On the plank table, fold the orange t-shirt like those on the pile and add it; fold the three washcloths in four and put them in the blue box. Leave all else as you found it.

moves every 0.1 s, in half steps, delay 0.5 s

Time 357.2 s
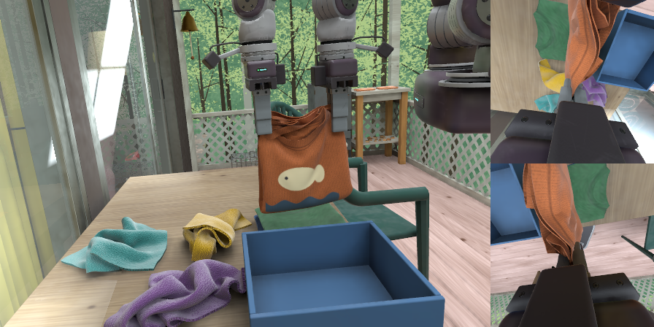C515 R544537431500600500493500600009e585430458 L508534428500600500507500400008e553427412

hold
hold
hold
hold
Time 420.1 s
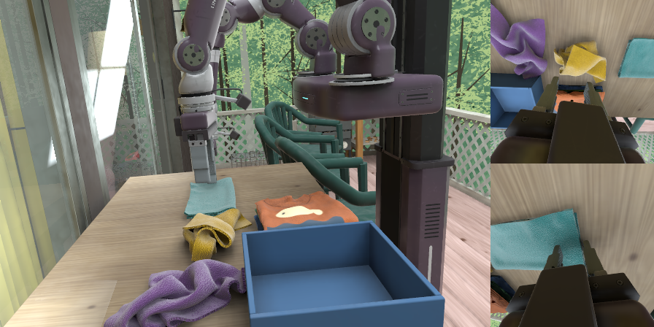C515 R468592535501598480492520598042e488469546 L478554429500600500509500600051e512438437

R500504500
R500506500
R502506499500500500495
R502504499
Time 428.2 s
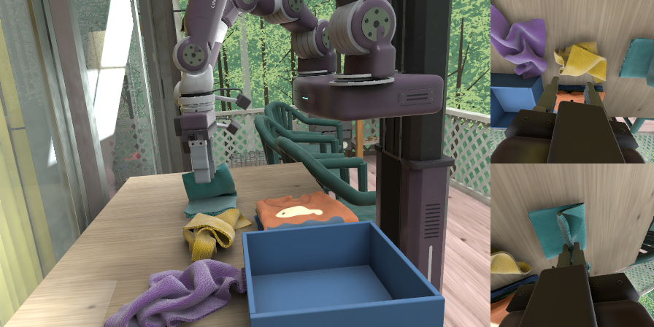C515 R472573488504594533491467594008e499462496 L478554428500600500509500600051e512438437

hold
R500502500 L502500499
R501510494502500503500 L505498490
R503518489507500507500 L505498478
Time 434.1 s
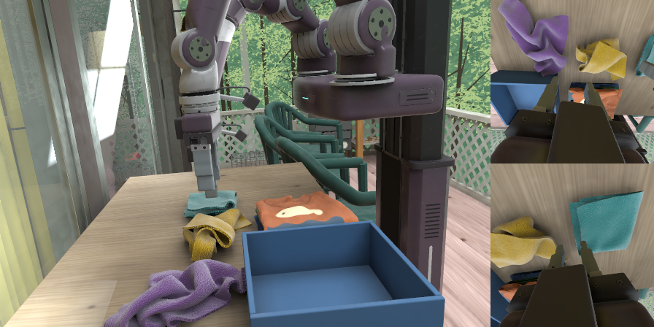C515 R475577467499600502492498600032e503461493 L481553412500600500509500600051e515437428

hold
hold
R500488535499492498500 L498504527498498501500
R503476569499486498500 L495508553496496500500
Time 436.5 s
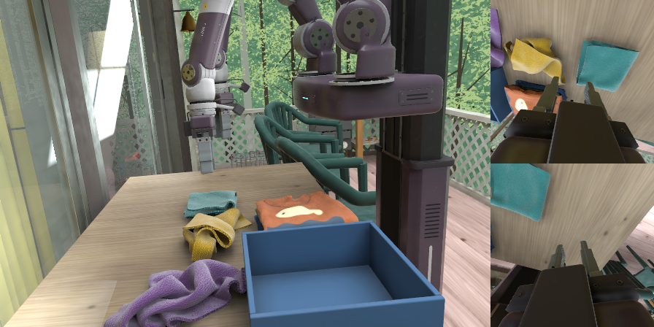C515 R480555533500600499441501581032e504433536 L474563471501599485498515599051e507446467

R514494538502484499500 L494544563496502500500
R513494537500484500500 L493542558497502499500
R509496523 L497528537498502501500
R504500507502498499500
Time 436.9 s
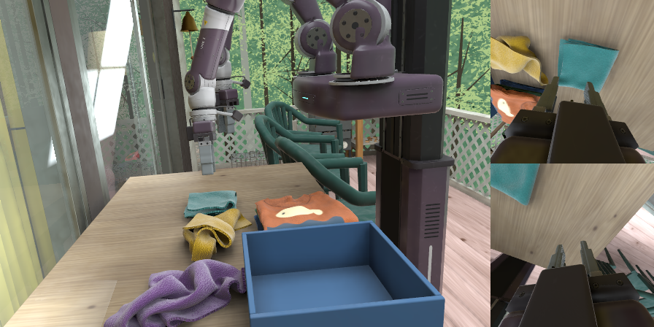C515 R482553544500600499431501573032e506431544 L472569486501598482498518598051e506454478

hold
hold
hold
hold
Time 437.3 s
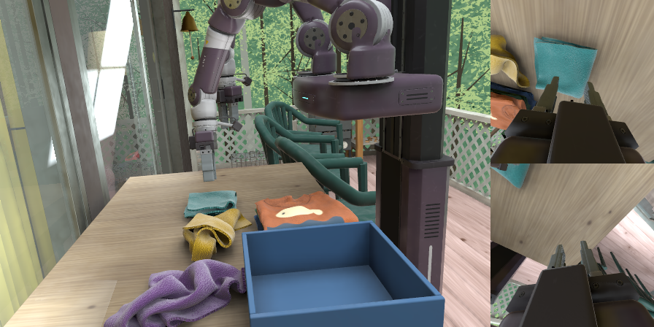C515 R485552552500600499424500565032e508429549 L471578499501598478500522598051e504465488

hold
L501502497
hold
hold
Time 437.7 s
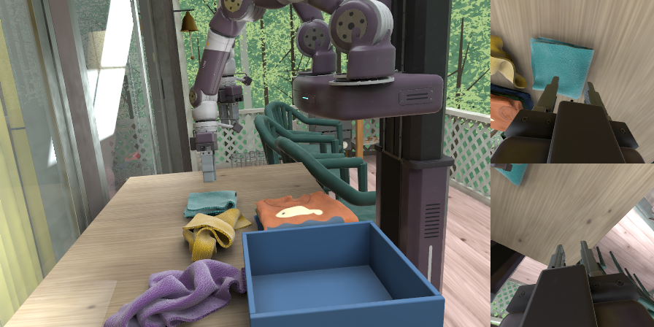C515 R485552552500600500424500565032e508429550 L471578500500598478500522598051e504466489

hold
L498512501
L497524502502500499500
L496528505
L496526505503498501500
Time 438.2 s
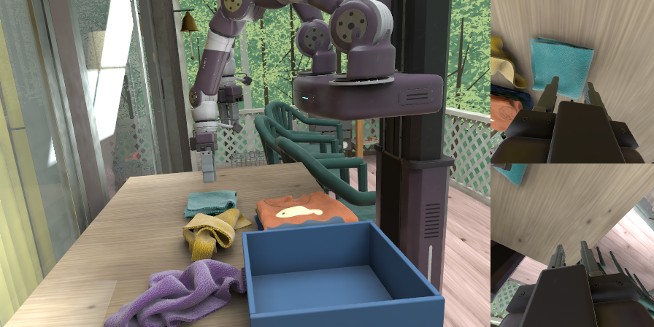C515 R485552553500600500424500565032e509429550 L471578499500598479500521598051e504466489

L499524503
L500520500
L500516500
L502516499
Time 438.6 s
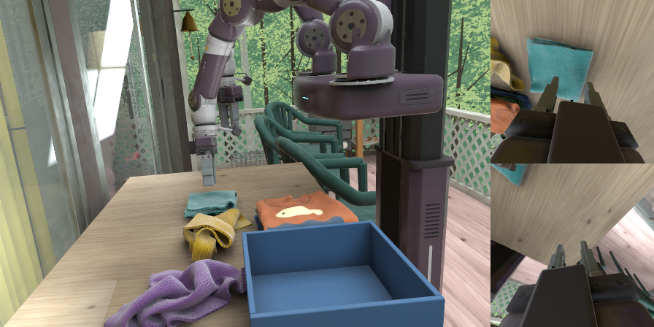C515 R485552553500600500424500565032e509429550 L470581500500598479500521598051e503469489

L500518500
L500518500
hold
hold
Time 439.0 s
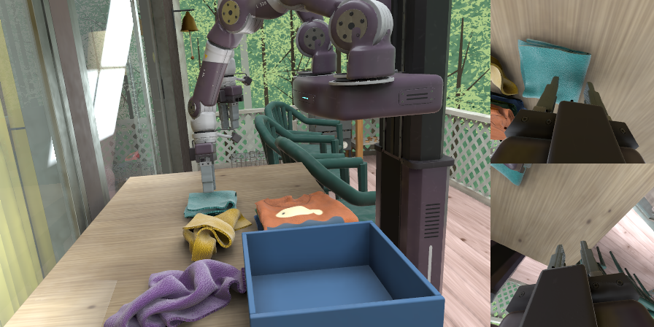C515 R485552553500600500424500565032e509429550 L470586500500598480499520598051e502473490

hold
L502502499
hold
L502504499
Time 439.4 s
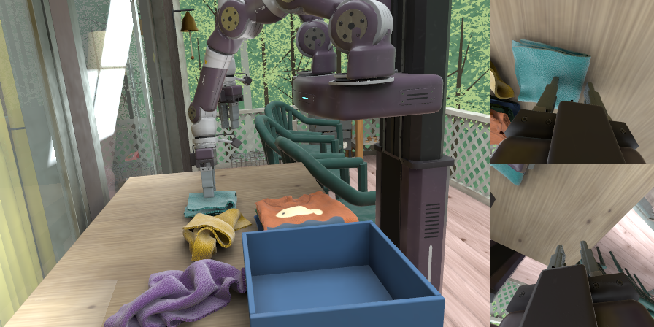C515 R485552553500600500424500565032e509429550 L469590500501598480499520598051e502476490

hold
L502504499
L502506499
L502506499
L500506500
L502506499
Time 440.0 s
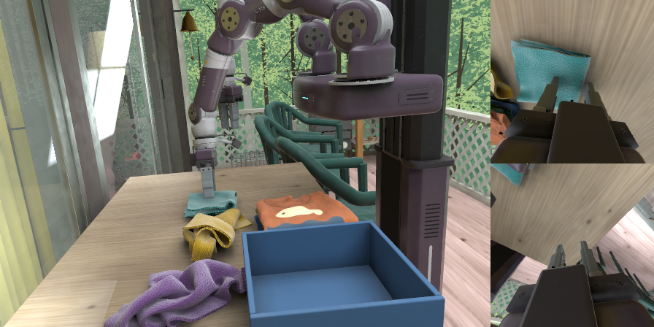C515 R485552553500600500424500565032e508429550 L470590500500598480499520598051e502477490

L502506499500500500494
L501506497
L502506496500500500494
L501504494
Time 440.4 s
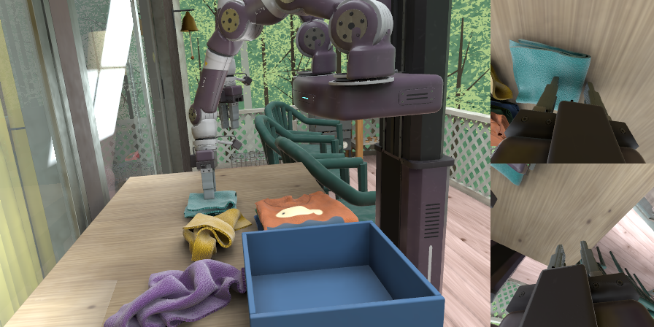C515 R485552553500600500424500565032e509429550 L470591500500598480499520598051e502477490

L501504494500500500490
L503504493500500500490
L501506494500500500495
L503506493
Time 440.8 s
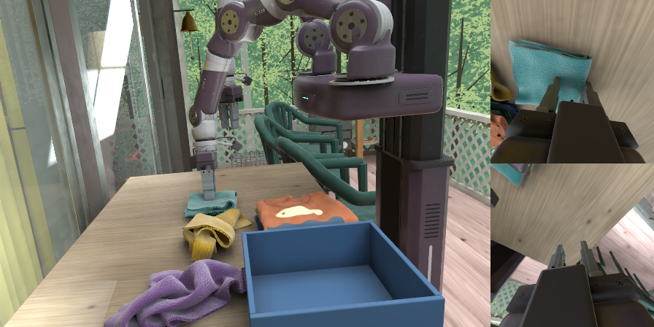C515 R485552553500600500424500565032e508429550 L470591500500598480499520598045e501478490

L503504493500500500490
L502506492
L501506494502500499492
L502506492
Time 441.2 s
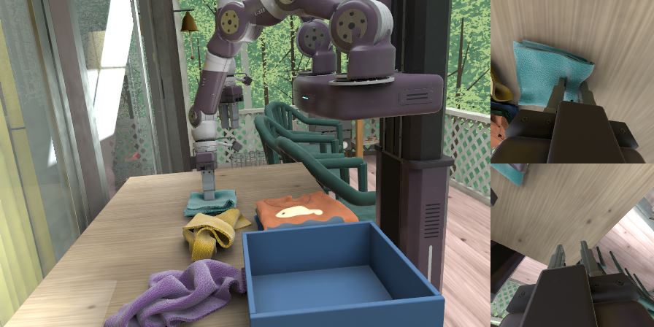C515 R485552553500600500424500565032e508429550 L470591499500598479499521598029e501478490

L502508492500500500492
L502506492
L503506493500500500493
L502508492500500500493
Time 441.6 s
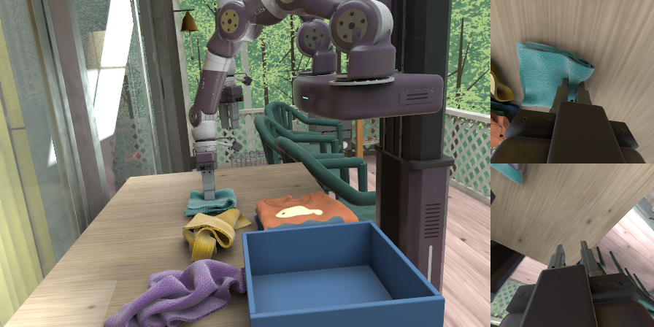C515 R485552553500600500424500565032e508429550 L470591499500598479499521598018e501478490

L504508491500500500493
L505506492
hold
hold
